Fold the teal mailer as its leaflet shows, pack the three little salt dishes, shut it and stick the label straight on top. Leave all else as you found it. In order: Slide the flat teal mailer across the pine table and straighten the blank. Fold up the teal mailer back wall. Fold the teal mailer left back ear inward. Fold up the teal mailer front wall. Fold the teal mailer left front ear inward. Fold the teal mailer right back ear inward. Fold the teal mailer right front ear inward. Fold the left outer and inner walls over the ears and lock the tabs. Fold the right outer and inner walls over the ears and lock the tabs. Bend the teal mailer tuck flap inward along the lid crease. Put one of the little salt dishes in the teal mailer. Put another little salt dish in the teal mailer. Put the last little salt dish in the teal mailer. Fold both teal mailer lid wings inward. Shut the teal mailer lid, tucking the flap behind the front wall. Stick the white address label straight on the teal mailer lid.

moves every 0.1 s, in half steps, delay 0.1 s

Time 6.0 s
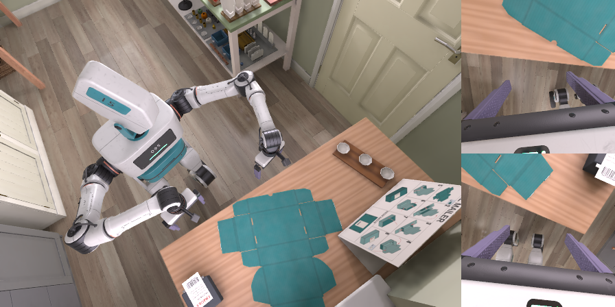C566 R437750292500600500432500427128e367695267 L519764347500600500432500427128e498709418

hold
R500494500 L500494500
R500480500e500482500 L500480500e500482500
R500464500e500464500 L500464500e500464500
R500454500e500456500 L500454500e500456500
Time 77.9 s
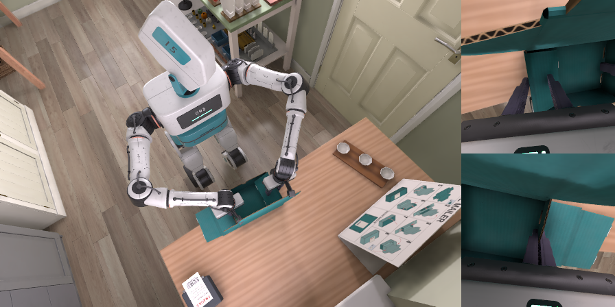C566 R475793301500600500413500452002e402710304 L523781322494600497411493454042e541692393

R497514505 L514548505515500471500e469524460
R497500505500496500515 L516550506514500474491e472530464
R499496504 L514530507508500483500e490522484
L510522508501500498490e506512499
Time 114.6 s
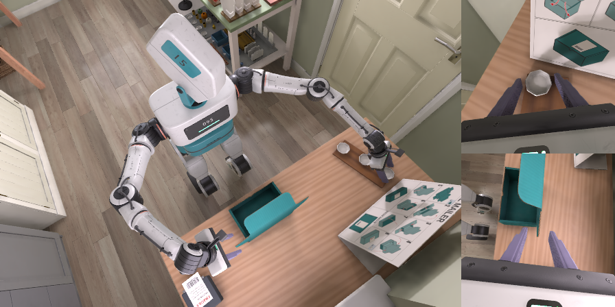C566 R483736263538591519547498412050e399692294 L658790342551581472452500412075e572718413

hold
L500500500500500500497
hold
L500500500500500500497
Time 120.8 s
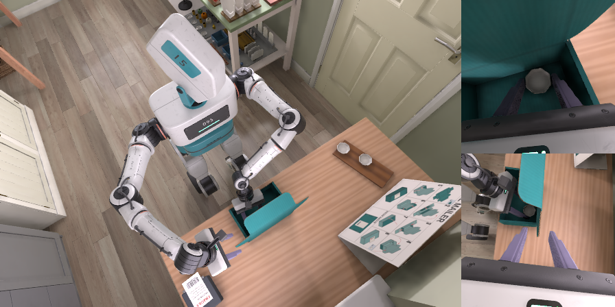C566 R483736263538591519547498412050e399692294 L504792286523581446408500461075e540706368

hold
hold
L498456507
L493410514
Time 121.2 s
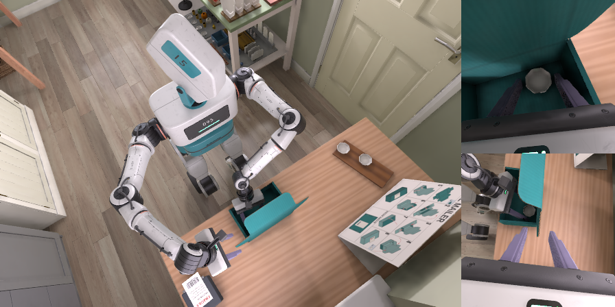C566 R483736263538591519547498412050e399692294 L504788287523581446408500461075e541704369

L495394522500498500500e511438526
L503404528e510436531
L531430542502494501500
L556458558505490505500
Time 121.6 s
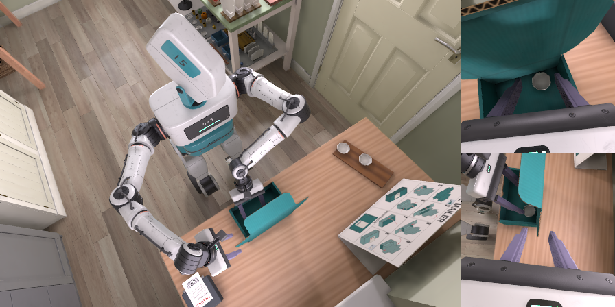C566 R482736263538590519547498412050e398692294 L506768293524581447409500459075e545691376

L572480566505486505500
L579494569505486505500e554492569
L581502568507486504500e553496573
L581502566507486504500e550502574
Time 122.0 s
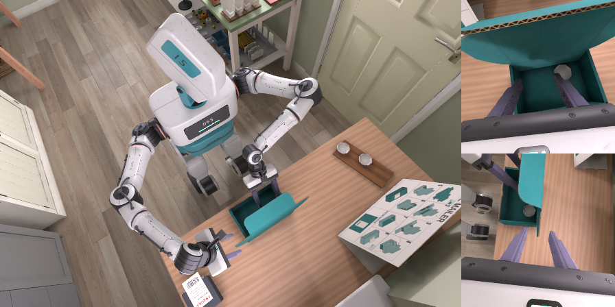C566 R483736263538590519547498412050e398692294 L523765309525584453414498450075e557690392

L581502568507486504500e544506578
L581500568507486504500e541508582
L583500566507486504500e535510584
L586504563507486504515
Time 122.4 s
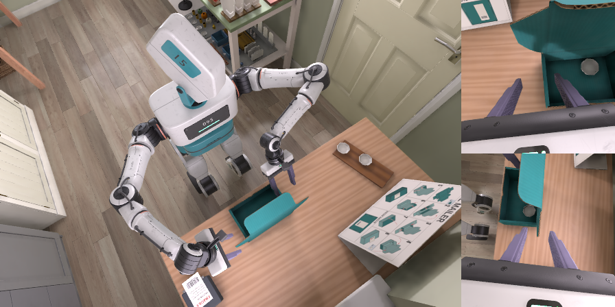C566 R483736263538590519547498412050e398692294 L541765324526588459419497441075e566691411

L588506554505484505500
L592508547505484505500
L597510540507486504500e513520559
L600512537507486504500e508518549
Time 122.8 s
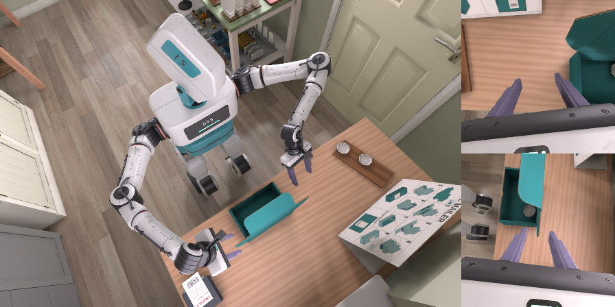C566 R483736263538590519547498412050e398692294 L561767335527590466426496432090e571697427

L599512535505486503500e506522542
L598514535505486503500e505522536
L598512535505486505500e503518528
L599512535505486505500e501514522
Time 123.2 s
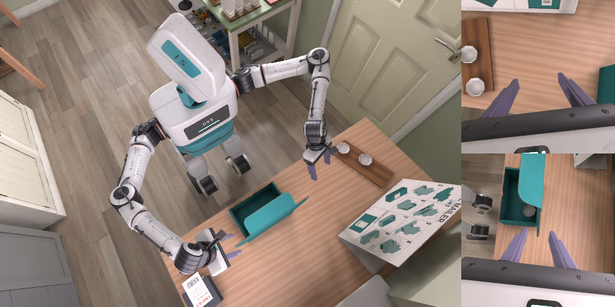C566 R483736263538591519547498412050e398692294 L583770343526593473434497425090e572702436

L599512535505486503500e501510518
L598510535505486503500
L598510535507486502500
L599512535507486502500
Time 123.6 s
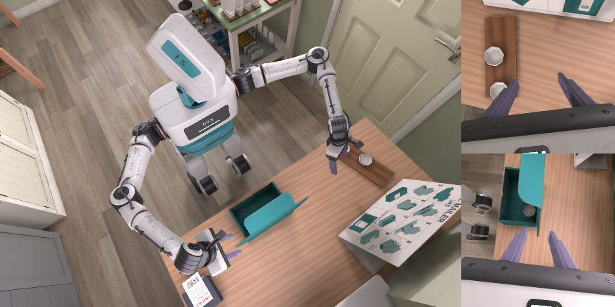C566 R483736263538591519547498412050e398692294 L604772351525594479442498418090e572704438

L597512533505486505500
L597512533505486505500e502500475
L599512535505486503500
L593510532504486501500
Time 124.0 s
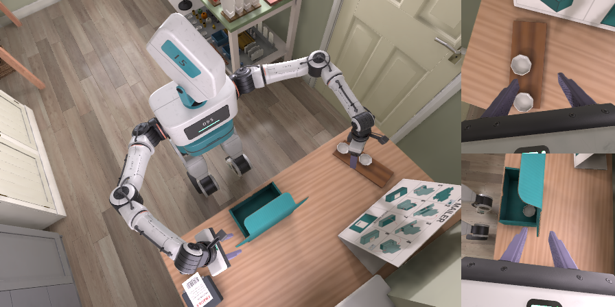C566 R483736263538591519547498412050e398692294 L626775359523596486451499413090e573705433

L557506521
L518500506502496500500
L502498500
hold
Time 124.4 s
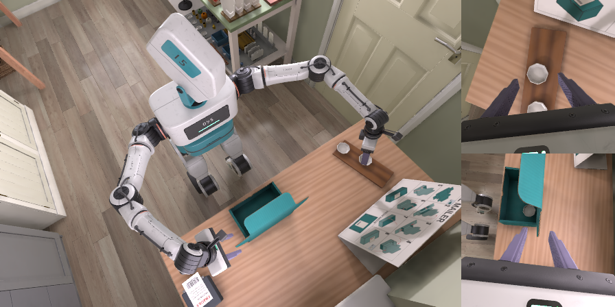C566 R483736263538591519547498412050e398692294 L633776361523597488455500411090e573706429

hold
L512538497
L521572495
L519572495
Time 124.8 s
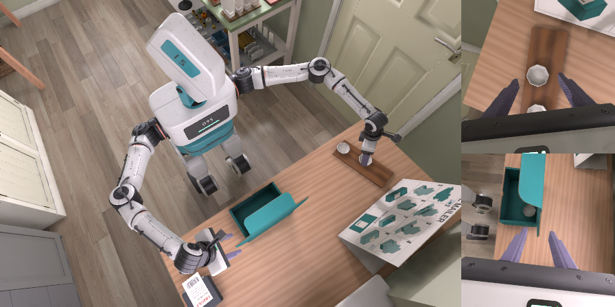C566 R483736263538591519547498412050e398692294 L636784361523597489455500411090e573709426

L513548495
L505524497
hold
hold
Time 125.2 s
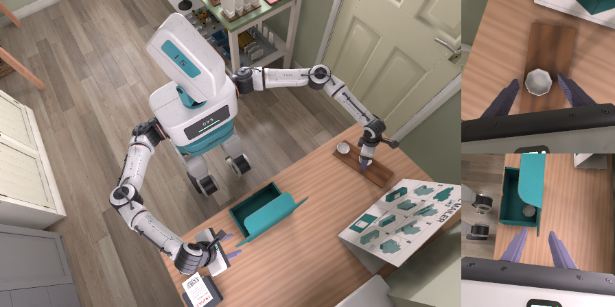C566 R483736263538591519547498412050e398692294 L637791360523597489455500411090e573713424

L500498500500500500497
L500500500500500500497
hold
L500500500500500500497
hold
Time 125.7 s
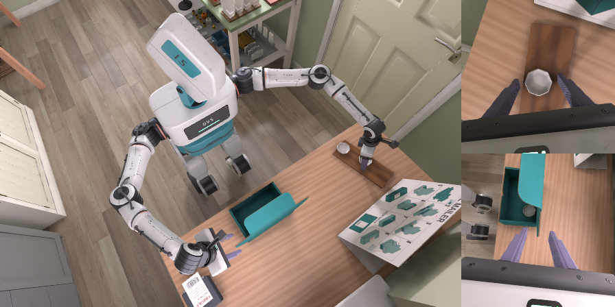C566 R483736263538591519547498412050e398692294 L637791360523597489455500411084e573713424

L500500500500500500497
hold
L500500500500500500497
hold
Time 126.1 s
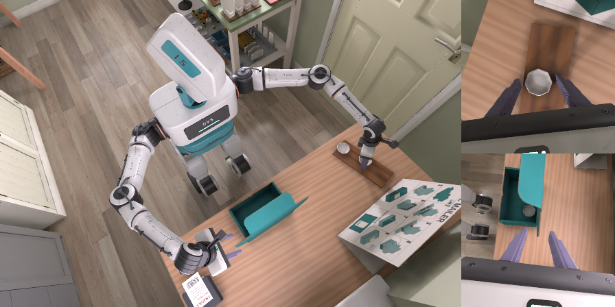C566 R483736263538591519547498412050e398692294 L637791360523597488455500411081e573713424

L500500500500500500497
hold
L500500500500500500497
hold
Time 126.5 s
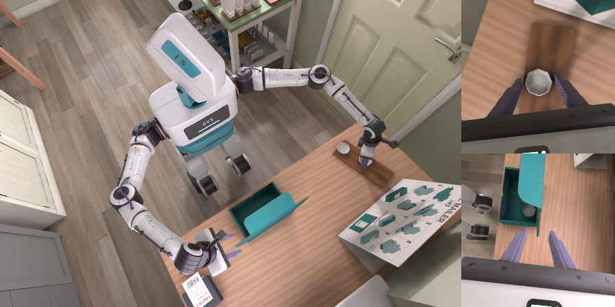C566 R483736263538591519547498412050e398692294 L637791360523597488455500411072e573713424

L500500500500500500497
hold
L500500500500500500497
hold
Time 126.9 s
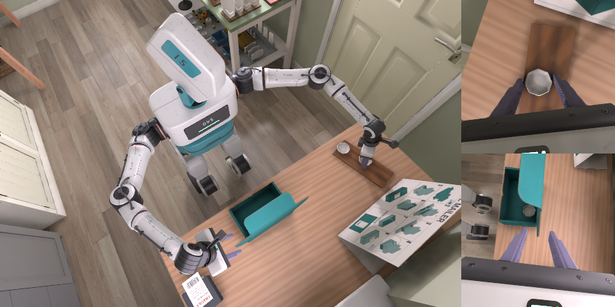C566 R483736263538591519547498412050e398692294 L637791360523597488455500411066e573713424

L500500500500500500497
hold
L500500500500500500497
hold
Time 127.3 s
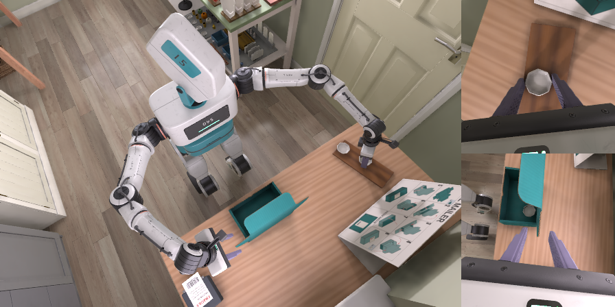C566 R483736263538591519547498412050e398692294 L637791360523597488455500411061e573713424

L500500500500500500497
hold
L500500500500500500497
L500500500500500500497
L500500500500500500497
L500500500500500500497
L500500500500500500497
L500500500500500500497
L499494502500500500497
L494458508500500500497e500476515
L486420512500500500497e497458528
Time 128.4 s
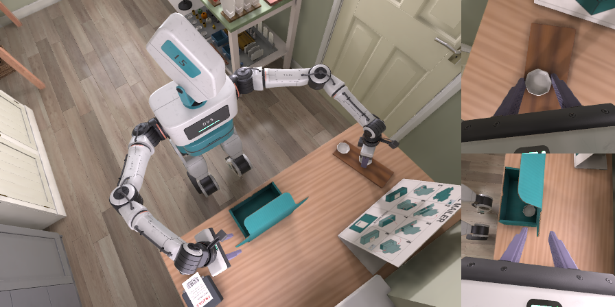C566 R483736263538591519547498412050e398692294 L637789361523597489455500411061e573710426

L464414505500502500497e495462538
L440432492500506500497
L422460478500510500497
L410480469500510500497
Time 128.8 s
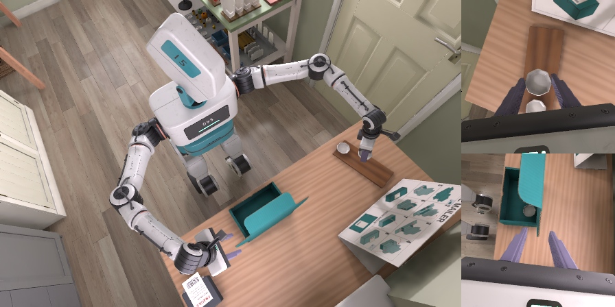C566 R483736263538591519547498412050e399692294 L627773360523596487452500412061e573704434

L405490466500510502500
L404492464500512502500e498486499
L404492464500512502500e497484495
L404492464500512502500e497486488
